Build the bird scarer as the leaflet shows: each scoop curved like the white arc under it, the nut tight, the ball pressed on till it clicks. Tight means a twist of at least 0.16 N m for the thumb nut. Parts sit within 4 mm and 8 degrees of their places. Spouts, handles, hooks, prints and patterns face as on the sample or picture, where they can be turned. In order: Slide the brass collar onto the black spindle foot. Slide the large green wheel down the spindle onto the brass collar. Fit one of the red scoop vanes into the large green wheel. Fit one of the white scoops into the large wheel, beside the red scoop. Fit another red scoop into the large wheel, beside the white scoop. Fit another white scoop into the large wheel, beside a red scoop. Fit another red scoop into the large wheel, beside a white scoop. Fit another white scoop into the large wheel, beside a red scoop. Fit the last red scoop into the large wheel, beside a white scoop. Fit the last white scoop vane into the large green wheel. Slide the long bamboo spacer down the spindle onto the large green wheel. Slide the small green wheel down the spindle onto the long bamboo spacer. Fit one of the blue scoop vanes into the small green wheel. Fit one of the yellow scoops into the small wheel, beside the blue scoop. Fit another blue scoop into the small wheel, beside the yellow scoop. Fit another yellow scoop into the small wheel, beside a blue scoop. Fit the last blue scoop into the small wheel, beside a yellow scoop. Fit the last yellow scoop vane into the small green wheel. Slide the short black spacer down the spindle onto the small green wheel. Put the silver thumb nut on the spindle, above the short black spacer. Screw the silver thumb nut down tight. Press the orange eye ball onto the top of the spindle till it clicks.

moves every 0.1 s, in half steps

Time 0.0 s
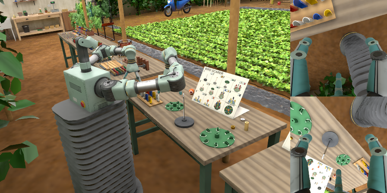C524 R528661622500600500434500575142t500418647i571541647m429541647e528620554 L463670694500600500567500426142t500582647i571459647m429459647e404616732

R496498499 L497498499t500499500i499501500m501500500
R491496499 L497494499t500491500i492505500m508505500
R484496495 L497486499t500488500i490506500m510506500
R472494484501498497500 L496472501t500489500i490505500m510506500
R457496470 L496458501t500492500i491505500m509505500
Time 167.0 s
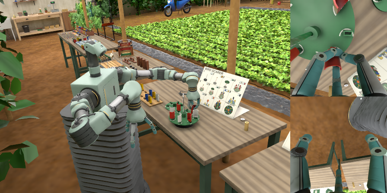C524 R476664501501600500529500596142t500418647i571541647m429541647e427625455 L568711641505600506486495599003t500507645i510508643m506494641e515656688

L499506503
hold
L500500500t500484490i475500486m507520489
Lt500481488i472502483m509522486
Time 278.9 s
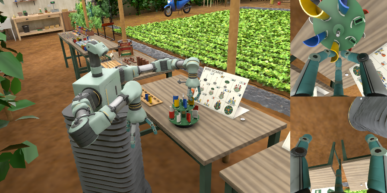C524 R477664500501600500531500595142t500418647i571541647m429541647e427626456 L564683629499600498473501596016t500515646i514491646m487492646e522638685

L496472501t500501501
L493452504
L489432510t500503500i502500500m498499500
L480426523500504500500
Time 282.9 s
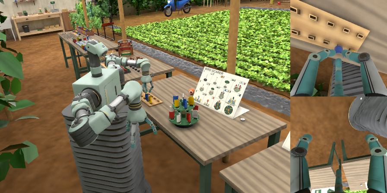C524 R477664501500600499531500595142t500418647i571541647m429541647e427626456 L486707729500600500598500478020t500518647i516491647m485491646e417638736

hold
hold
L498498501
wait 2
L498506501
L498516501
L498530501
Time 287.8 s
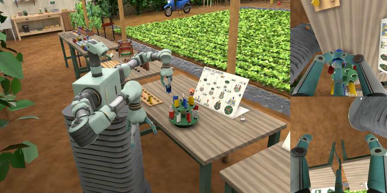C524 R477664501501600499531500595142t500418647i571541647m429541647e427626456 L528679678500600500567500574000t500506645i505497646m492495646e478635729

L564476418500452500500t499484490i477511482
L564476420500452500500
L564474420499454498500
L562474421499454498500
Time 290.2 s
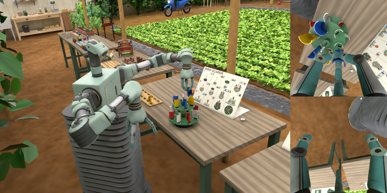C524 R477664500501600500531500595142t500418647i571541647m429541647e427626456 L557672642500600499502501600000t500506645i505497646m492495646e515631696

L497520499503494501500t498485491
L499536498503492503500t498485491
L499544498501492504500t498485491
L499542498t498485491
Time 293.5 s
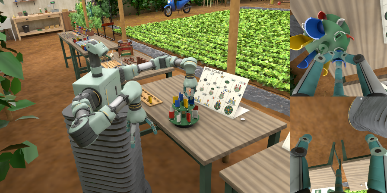C524 R477664500501600500531500595142t500418647i571541647m429541647e427626456 L561683631499600502581500558000t500507645i505497645m492496645e521633688

L495498491500522500500t500495498i494503497m507504497
L497498497t500501500i501500500m499500500
Lt500502500i502499500m498499500
Lt500503499i502498499m498498499
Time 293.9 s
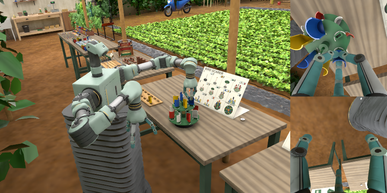C524 R477664500501600500531500595142t500418647i571541647m429541647e427626456 L561683630499600502585500552004t500509646i507496646m490495646e521632687

Lt500504499i503498499m497498499
Lt500506500i505497500m496497500
Lt500505501i505497501m497498501
hold
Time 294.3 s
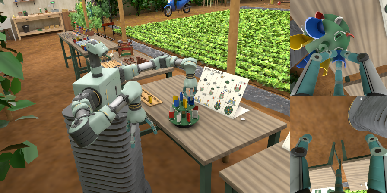C524 R477664500501600500531500595142t500418647i571541647m429541647e427626456 L561683630499600502585500552014t500515646i512493646m486492646e521632687

hold
Li501499501
hold
Li501499500
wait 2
L497486503
L497474503
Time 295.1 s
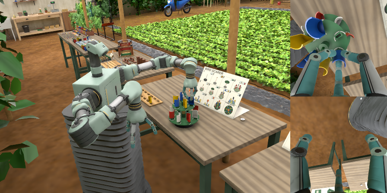C524 R477664500501600500531500595142t500418647i571541647m429541647e427626456 L561682630499600502585500552016t500515646i514492646m486492646e521632687

L494450506
L490432509t500503500i502499500m499499500
L480426521500504500500
L469434535500508500500
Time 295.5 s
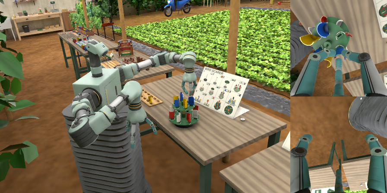C524 R477664500501600500531500595142t500418647i571541647m429541647e427626456 L559672632500600502586499552019t500518646i515491646m485491646e520626688

L453452555500518500500
L442470574500528500500
L433490585498538501500
L429508591498544501500
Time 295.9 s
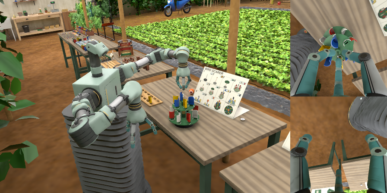C524 R477664500501600500531500595142t500418647i571541647m429541647e427626456 L549668644500600501593499537020t500518646i516491646m485491646e513623699

L427522591499548503500
L427530591501548502500
L428536589501548502500
L428538589500546500500
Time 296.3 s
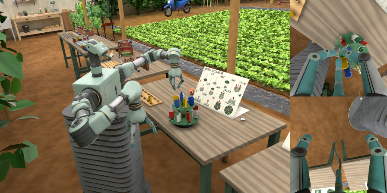C524 R477664501501600500531500595142t500418647i571541647m429541647e427626456 L537673659500600501600500509020t500518646i516491646m485491646e500627714

L428540589500546500500
L428540589500546500500
L428540589500548500500
L427540587500548500500
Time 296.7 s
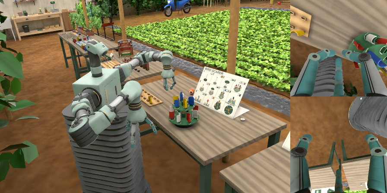C524 R477664501501600500531500595142t500418647i571541647m429541647e427626456 L526680675501600501598500482020t500518646i516491646m485491646e484633726

L427540587501548502500
L427540587501548502500
L430540588500548500500
L430540588498548501500
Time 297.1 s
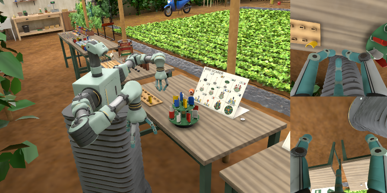C524 R477664501501600500531500595142t500418647i571541647m429541647e427626456 L514688689500600500589500455020t500518646i516491646m485491646e464639735

L430540588500546500500
L427542587500546500500
L429544586500548500500e383514509
L432548581500548500500e389512503
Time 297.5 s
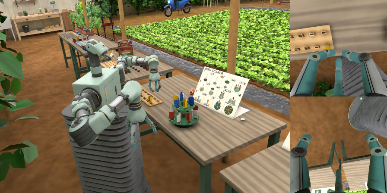C524 R477664501501600500531500595142t500418647i571541647m429541647e427626456 L502695704500600500574500433020t500518646i516491646m485491646e443642738

L441556572500542500500e411510498
L453558555500534500500e429508496
L468552536
L483538518
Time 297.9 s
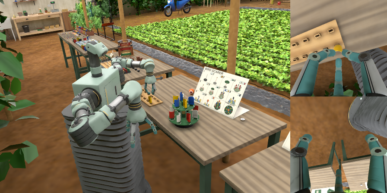C524 R477664501501600499531500595142t500418647i571541647m429541647e427626456 L495705713500600500560500420020t500518646i516491646m485491646e429644738

hold
L496510501
hold
hold
L498496501500502500500
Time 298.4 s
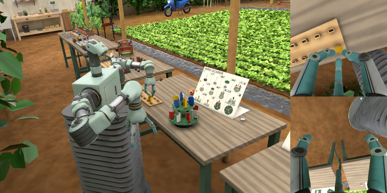C524 R477664501501600499531500595142t500418647i571541647m429541647e427626456 L494707714500600500560500420020t500518646i516491646m485491646e428644737

hold
hold
L499498498
hold
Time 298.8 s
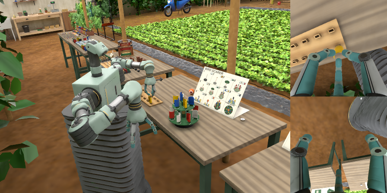C524 R477664501501600499531500595142t500418647i571541647m429541647e427626456 L494707714500600500560500420020t500518646i516491646m485491646e428644737

L497500499
L497506499
L497516499502498499500
L497530499
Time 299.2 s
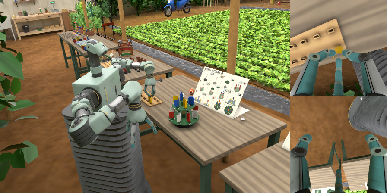C524 R477664501501600499531500595142t500418647i571541647m429541647e427626456 L494709714500600500560500420020t500518646i516491646m485491646e428644737

L497538499t500497500i497502500m503502500
L497538499t500496500i496502500m504502500
L497530499i496502500m504502500e502516499
L497518499t500496500i496502500m504502500
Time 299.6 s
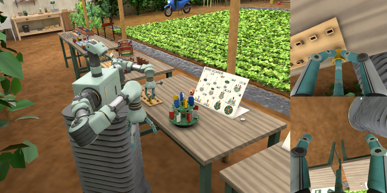C524 R477664501501600499531500595142t500418647i571541647m429541647e427626456 L494716714500600500560500420013t500515646i512493646m488493647e429646737

L497506499499500498500t500496500i496502500m504503500
Lt500496500i496502500m504503500
Lt500496500i496503500m505503500
Lt500496500i496503500m505503500
